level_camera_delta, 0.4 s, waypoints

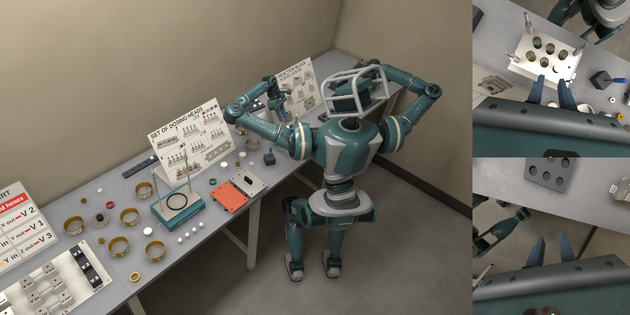R 699 1090 1539, 0 100 0, 33 0 94, 27. L 251 1120 1426, 39 88 -26, -57 1 -82, 27. Base. Camera 2094, 0 71 71, 100 0 0

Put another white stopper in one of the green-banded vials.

R500500500500500500500 L415504535500449500500 B500500500
